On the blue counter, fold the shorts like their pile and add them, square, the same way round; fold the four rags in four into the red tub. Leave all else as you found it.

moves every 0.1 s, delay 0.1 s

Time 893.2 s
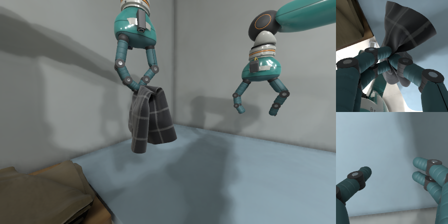C508 R568508340500600500428500570059t500461646i512538647m488538647e619452280 L482493318500600500586500551000t500505644i512491646m488491645e421428282 E495508

B499498572
B500498568
B500498561
B499498552
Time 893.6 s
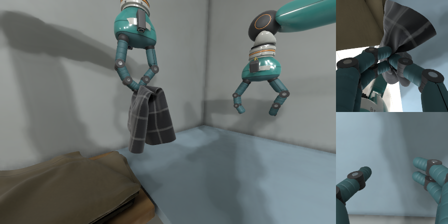C508 R569513339500600500428500570059t500461646i512538647m488538647e620458280 L484498318500600500586500551000t500504644i512492646m488491645e422434282 E495508

B499498542
B500499531
B500499519
hold
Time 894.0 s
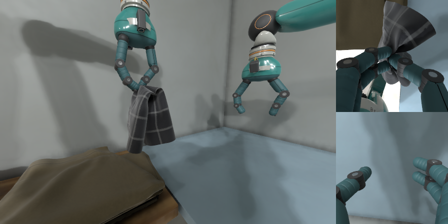C508 R569512333500600500429500570059t500461646i512538647m488538647e617457275 L483497312500600500587500550000t500504644i512492646m488491645e419432275 E495508

hold
hold
hold
hold
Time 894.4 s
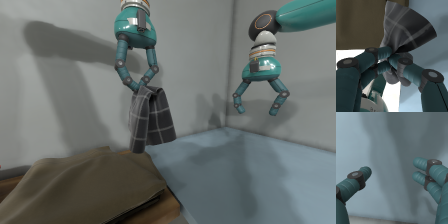C508 R570512332500600500430500571059t500461646i512538647m488538647e617457275 L484497312500600500587500549000t500504644i512492646m488491645e419432275 E495508

hold
hold
E512506
E538519
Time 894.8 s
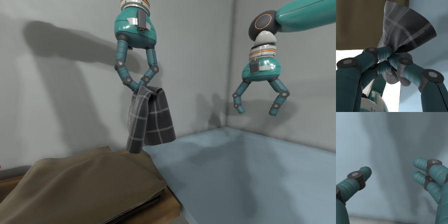C508 R570512332500600500429500571059t500461646i512538647m488538647e617457275 L484497312500600500587501549000t500504644i512492646m488491645e420432275 E495508

E571534
E597547
E607552
E597547
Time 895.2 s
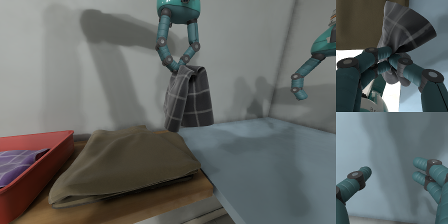C515 R592511321500600500449500586059t500461646i512538647m488538647e624456253 L504496322500600500596501527000t500504644i512492646m488491645e433431302 E513517

E569533
hold
hold
hold
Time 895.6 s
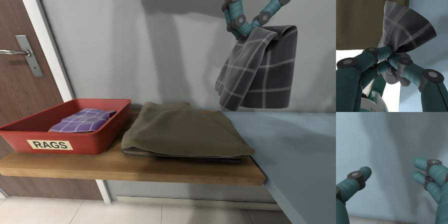C524 R618506278500600500482500598059t500461646i512538647m488538647e625450204 L535490310499600500600501492000t500504644i512492646m488491645e462426315 E529525

hold
hold
hold
hold
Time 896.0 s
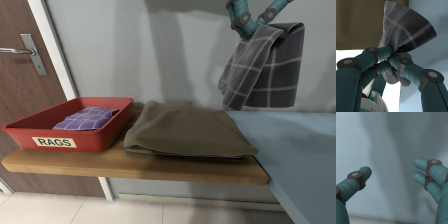C524 R619506276500600500483500599059t500461646i512538647m488538647e624450202 L537490310499600500599501490000t500504644i512492646m488491645e463426316 E530525

hold
hold
hold
hold
L495500501
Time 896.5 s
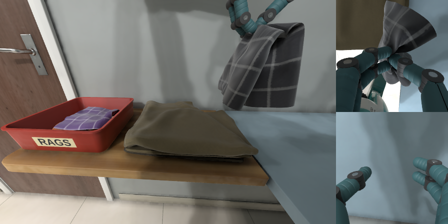C524 R619506276500600500483500599059t500461646i512538647m488538647e624450202 L537490310499600500599500490000t500504644i512492646m488491645e463426316 E530525

L489500503
L483499506500499500500
L478499507
L476499507500499500500
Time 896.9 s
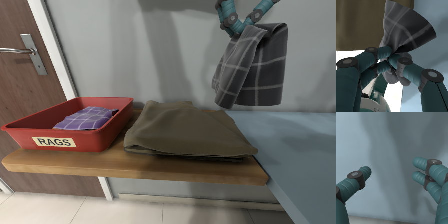C524 R618506276500600500483500599059t500461646i512538647m488538647e624450202 L531490311500600500600500491000t500504644i512492646m488491645e459426317 E530525

L477499507500499500500
L477499507500499500500
L477499507500499500500
L477499507
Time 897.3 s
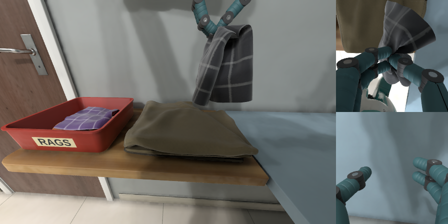C524 R619506276500600500483500599059t500461646i512538647m488538647e624450202 L521490314500600500600500492000t500504644i512492646m488491645e448426319 E530525

L477499507500499501500e477498498
L476499507
L477499507500499500500
L477500507500499500500
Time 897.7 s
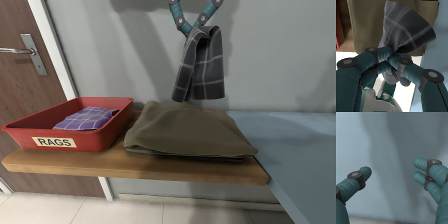C524 R619505276500600500483500599059t500461646i512538647m488538647e624450202 L510489317500600500600500493000t500504644i512492646m488491645e437426318 E530525

L476499507500499500500
L476500506500499500500
L476501505
L476502505
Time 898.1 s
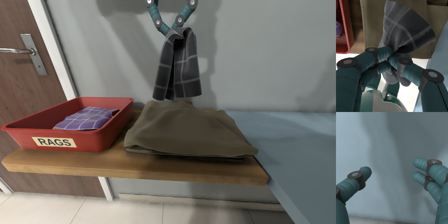C524 R619505276500600500483500599059t500461646i512538647m488538647e624450202 L498489321500600500600500495000t500504644i512492646m488491645e424429317 E530525

L476502504
L477501504
L476501505500499501500e478503492
L476501505e478502491
